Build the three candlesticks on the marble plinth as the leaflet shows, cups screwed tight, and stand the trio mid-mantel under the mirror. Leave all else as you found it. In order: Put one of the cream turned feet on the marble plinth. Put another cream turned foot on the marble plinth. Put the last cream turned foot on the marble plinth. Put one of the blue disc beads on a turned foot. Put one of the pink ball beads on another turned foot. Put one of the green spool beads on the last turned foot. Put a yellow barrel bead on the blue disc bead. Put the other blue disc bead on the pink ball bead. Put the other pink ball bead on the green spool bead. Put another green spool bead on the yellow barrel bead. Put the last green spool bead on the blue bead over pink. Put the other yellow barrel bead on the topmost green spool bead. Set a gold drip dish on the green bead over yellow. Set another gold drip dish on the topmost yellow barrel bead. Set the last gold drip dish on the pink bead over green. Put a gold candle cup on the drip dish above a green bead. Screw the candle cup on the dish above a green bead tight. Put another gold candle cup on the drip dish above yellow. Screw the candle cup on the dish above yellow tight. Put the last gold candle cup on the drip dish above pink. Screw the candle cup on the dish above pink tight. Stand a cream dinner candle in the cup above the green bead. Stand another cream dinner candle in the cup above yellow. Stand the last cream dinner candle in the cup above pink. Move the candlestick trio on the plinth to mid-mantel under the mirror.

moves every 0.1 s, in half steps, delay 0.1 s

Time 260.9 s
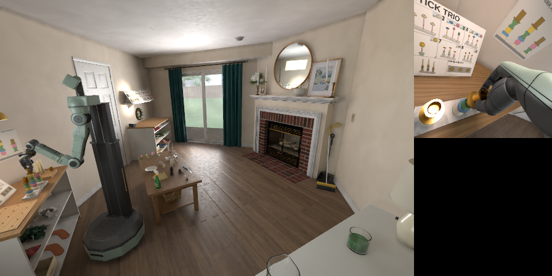C517 R098664596500600501403500524016t519531650i521580650m508554584r486550574e197655607

Rt488502500i512498500
Rt484507500i517494500
Rt486509500i514492500
Rt495510500i505491499
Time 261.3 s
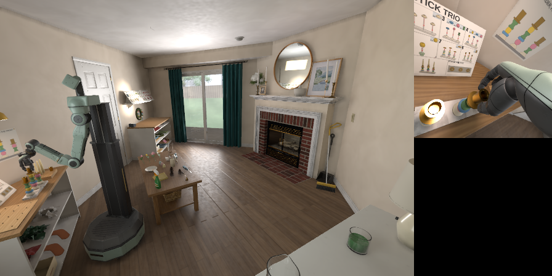C517 R097664596500600501403500524015t507532649i533579650m508554584r486550574e197655607

Rt505513500i496488498
Rt512516498i492485496
Rt515511500
Rt514509499i494489496
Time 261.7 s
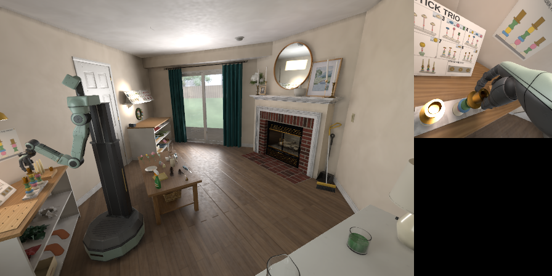C517 R098664596500600501403500524001t502541649i537570650m508554584r486550574e197655607

Rt514509499i493489496
Rt514511497i492489495
Rt514512497i492489495
Rt514513496i492488495
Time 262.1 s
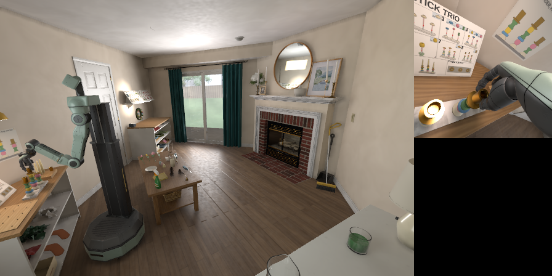C517 R097664596500600501403500524006t507538650i534572650m508554584r486550574e197655607

Rt515514495i493487495
Rt514516495i494486495
Rt512517495i496485495
Rt504500500i497501500
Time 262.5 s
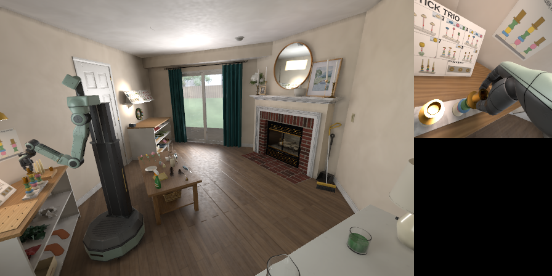C517 R097664596500600501403500524013t516533649i524577650m508554584r486550574e197655607

Rt501498499i499504500
Rt500496499i500505500
Rt497497500i503503500
Rt490500500i509500500
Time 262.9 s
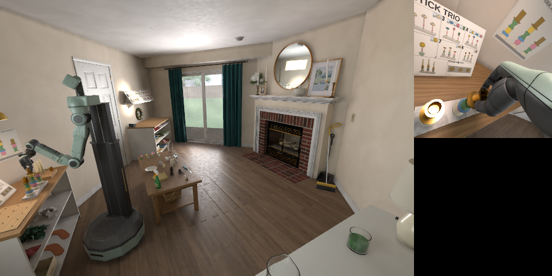C517 R097664596500600501403500524018t519531649i521581650m508554584r486550574e197655607

Rt484506500i515495500
Rt484510500i515491500
Rt491510500i509491500
Rt502512499i500489498
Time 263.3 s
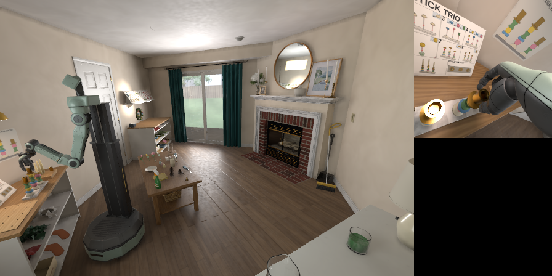C517 R097664596500600501403500524013t503534649i537577651m508554584r486550574e197655607

Rt510514499i493486496
Rt513515498i492485495
R500500500t514509500i493489497
Rt514509499i493490496
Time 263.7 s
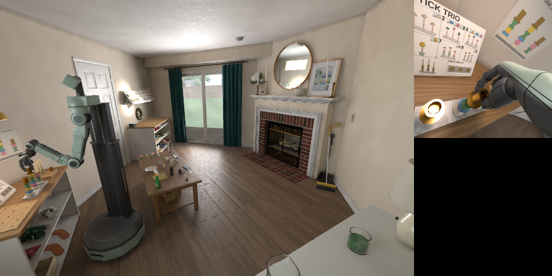C517 R098664596500600501403500524001t502542649i537570650m508554584r486550574e197655607

Rt515509498i493489495
Rt514511497i492489495
Rt514512497i492488495
Rt515513496i493488495
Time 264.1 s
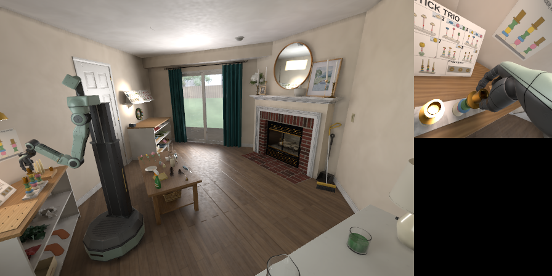C517 R097664596500600501403500524007t508537649i533573650m508554584r486550574e197655607

Rt514515495i494486495
Rt513516495
Ri497484495
Rt502499500i497502500
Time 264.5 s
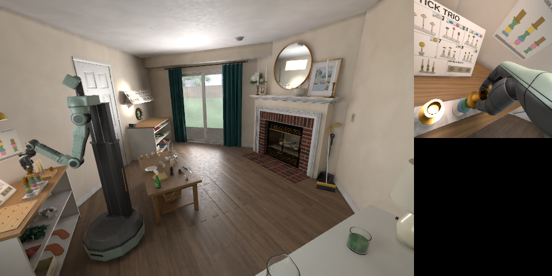C517 R097664596500600501403500524013t517533649i523577650m508554584r486550574e197655607

Rt501496500i499505500
Rt499496500i501505500
Rt494499500i507502500
Rt486503500i513497500
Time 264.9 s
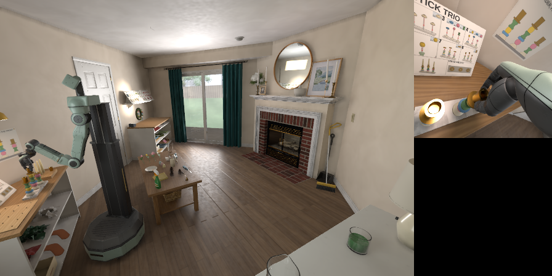C517 R098664596500600501403500524019t519530649i521582650m508554584r486550574e197655607

Rt483508500i516492500
Rt487510499i512491499
Rt497511499i503490499
Rt507513499i495488497
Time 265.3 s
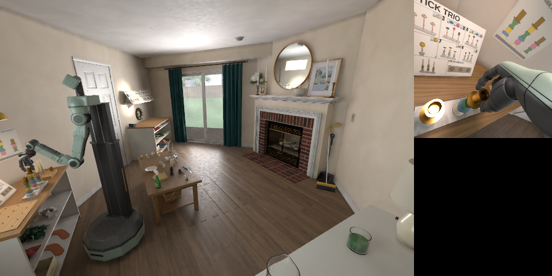C517 R098664596500600501403500524009t501536650i539575650m508554584r486550574e197655607

Rt512515499i492485496
Rt514510500i493489497
Rt514509499
Rt514509498i493489495
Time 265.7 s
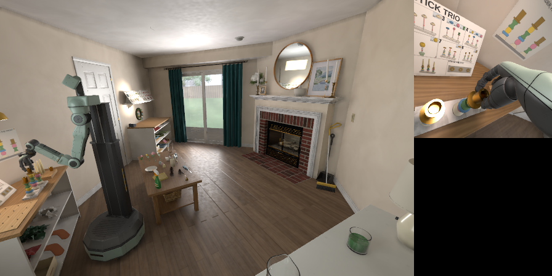C517 R098664596500600501403500524002t503541649i537571650m508554584r486550574e197655607

Rt514511497i493488495
Ri492488495
Rt514513496i492488495
Rt514515495i493487494
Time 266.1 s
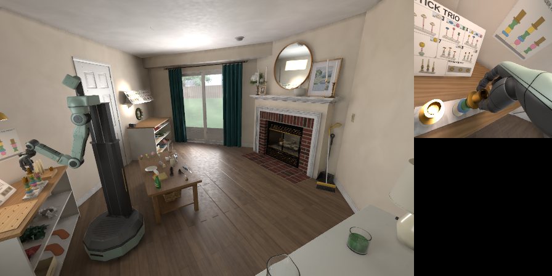C517 R097664596500600501403500524008t509536650i532574651m508554584r486550574e197655607

Rt513516495i495486495
Rt511517495i497485495
Rt504500500i497501500
Rt502497499i499504500
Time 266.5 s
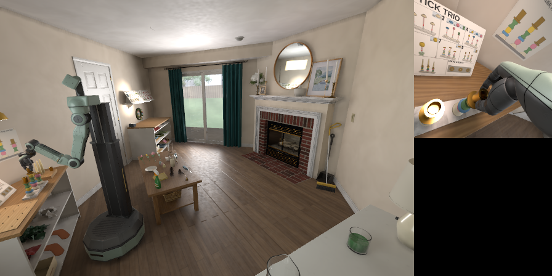C517 R097664596500600501403500524013t518533649i522578650m508554584r486550574e197655607

Rt500496499i500505500
Rt496497500i504503500
Rt489501500i511499500
Rt484506500i516494500
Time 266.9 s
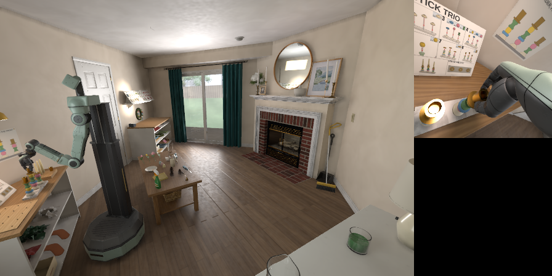C517 R098664596500600501403500524020t518529649i522583650m508554584r486550574e197655607

Rt484510500i514491500
Rt492510500i507491499
Rt503512500i498488498
Rt512515499i493485496
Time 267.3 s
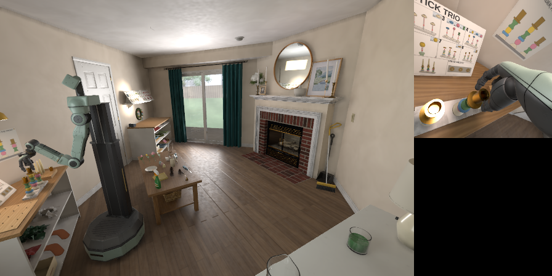C517 R098664596500600501403500524007t500538649i540574650m508554584r486550574e197655607

Rt513515498i492486496
Rt514509499i493489496
Rt514508499i493489496
Rt515510498i493489495
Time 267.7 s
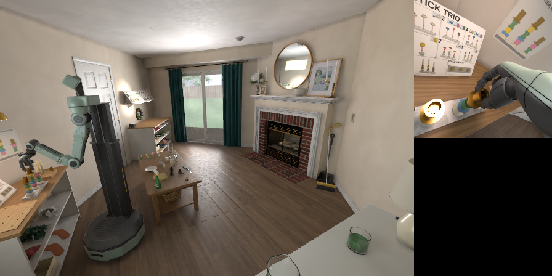C517 R098664596500600501403500524002t504541649i537571650m508554584r486550574e197655607

Rt514511497i492489495
Rt515512496i492489495
Rt515514496i492487495
Rt514515495i494486495
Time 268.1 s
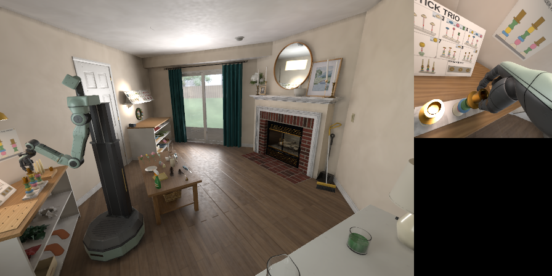C517 R097664596500600501403500524009t510536649i530575650m508554584r486550574e197655607

Rt512517495i495485495
Rt510518495
Rt502498500i498503500
Rt500496499i500505500
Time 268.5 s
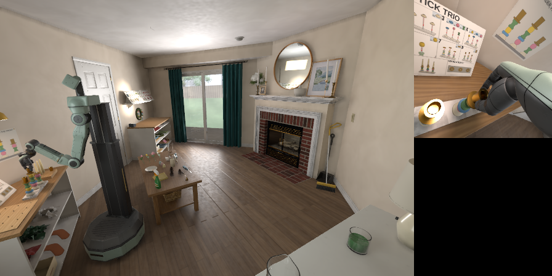C517 R097664596500600501403500524014t519533649i520577650m508554584r486550574e197655607

Rt498496500i502504500
Rt492499500i508501500
Rt485504500i514496500
Rt483509500i516492500
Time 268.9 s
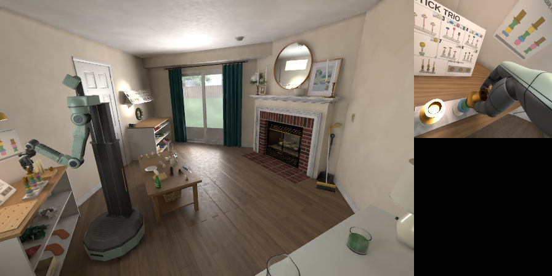C517 R098664596500600501403500524020t516529649i524582650m508554584r486550574e197655607

Rt489510500i511491500
Rt500511499i502490498
Rt509514499i494487497
Rt513515498i492485495
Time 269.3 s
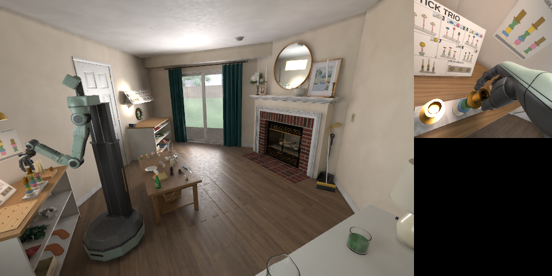C517 R098664596500600501403500524004t500540649i539571650m508554584r486550574e197655607

Rt514509500i493489497
Rt514509499
Rt514509499i492489496
Rt514511497i492489495
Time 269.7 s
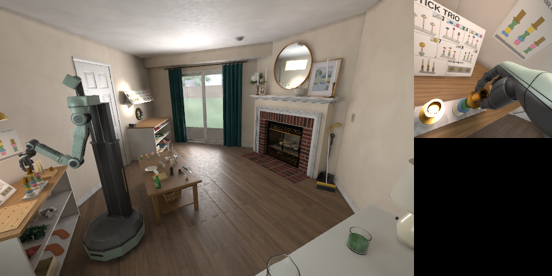C517 R098664596500600501403500524004t505540650i536571650m508554584r486550574e197655607

Rt515512496i492488494
Rt515514496i493488495
Rt514515495i493487495
Rt513516495
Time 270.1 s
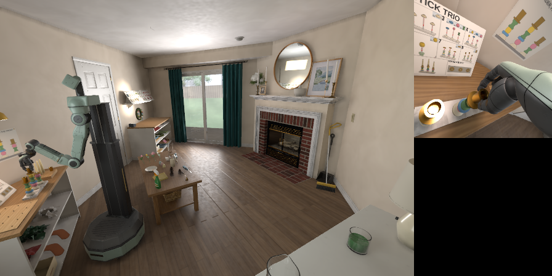C517 R097664596500600501403500524011t511535649i529576650m508554584r486550574e197655607

Ri497485495
Rt503499500i497502500
Rt502497500i499505500
Rt500496500
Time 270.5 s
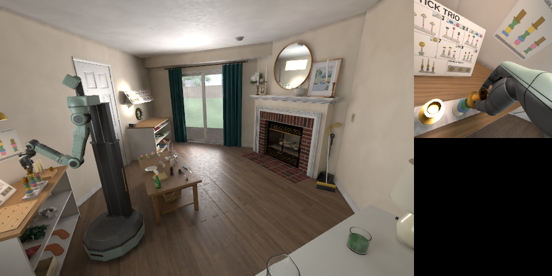C517 R097664596500600501403500524015t519532649i521578650m508554584r486550574e197655607

Rt495498500i505502500
Rt488502500i512498500
Rt483507500i516493500
Rt485510500i513491500
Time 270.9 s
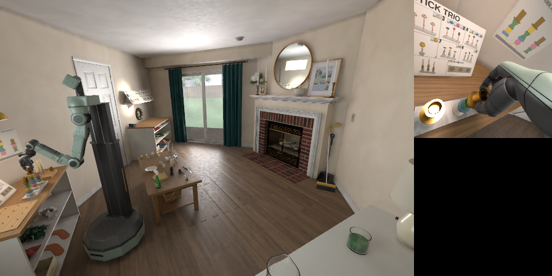C517 R098664596500600501403500524019t513530649i527582650m508554584r486550574e197655607

Rt495510499i505491499
Rt506513499i497488498
Rt512515499i492485496
R500500500t515510500i493488497
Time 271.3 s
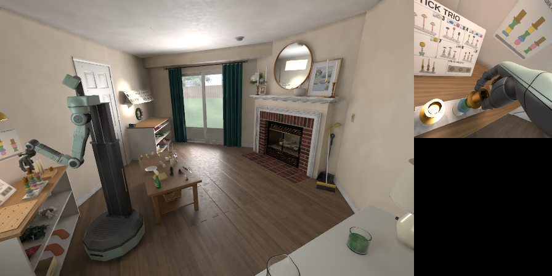C517 R098664596500600501403500524002t501541649i539570650m508554584r486550574e197655607

Ri493489496
Rt514509498i493489495
Rt513510497i492489495
Rt513511496i492488494
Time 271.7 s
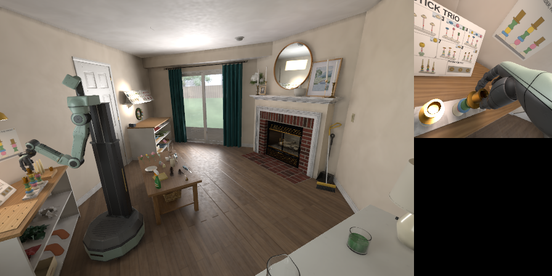C517 R098664596500600501403500524004t507539650i535572651m508554584r486550574e197655607

Rt514513496i493488495
Rt514515496i493487495
Rt513516495i494486495
Rt512517495i496485495
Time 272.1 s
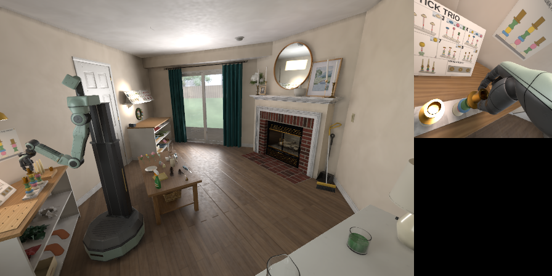C517 R097664596500600501403500524011t513535649i527576650m508554584r486550574e197655607

Rt504500499i497501500
Rt502498499i499503500
Rt501496500i500505500
Rt498497500i503503500
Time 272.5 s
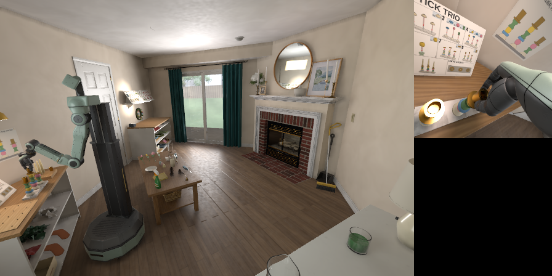C517 R098664596500600501403500524016t519532649i521580650m508554584r486550574e197655607

Rt490500500i509500500
Rt484505500i515495500
Rt483509500i515491500
R500500500t491510500i509491500
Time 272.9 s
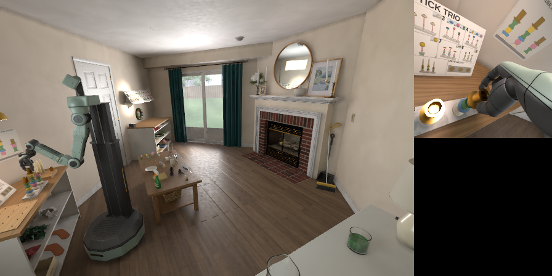C517 R098664596500600501403500524017t509531649i531581650m508554584r486550574e197655607

Rt502512499i500489498
Rt511515499i493486496
Rt512515498i491485495
Rt514509500i493489497
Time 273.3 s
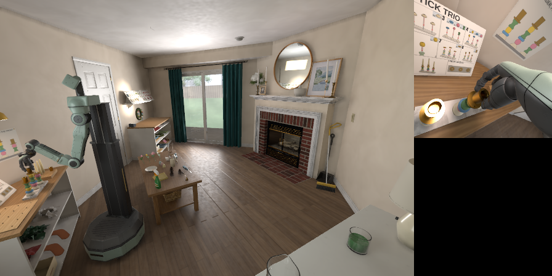C517 R098664596500600501403500524001t502542649i538570650m508554584r486550574e197655607

Rt514509499i493489496
Rt514509498i493489495
Rt514511497i492489495
Rt514512496i492488494
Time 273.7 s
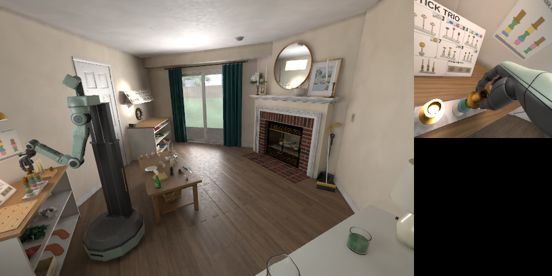C517 R097664596500600501403500524005t507539650i534573650m508554584r486550574e197655607

Rt515514496i493487495
Rt514515495i494486495
Ri496485495
Rt510518495
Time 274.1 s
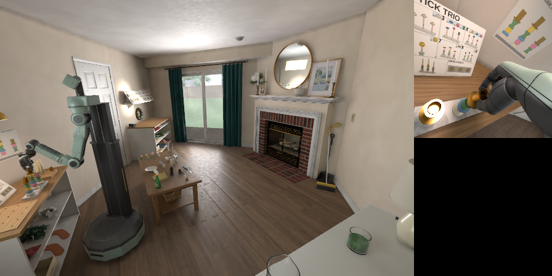C517 R097664596500600501403500524012t515534650i525577650m508554584r486550574e197655607

Rt502499500i498502500
Rt501496499i499505500
Rt500496499i501505500
Rt493498500i506502500
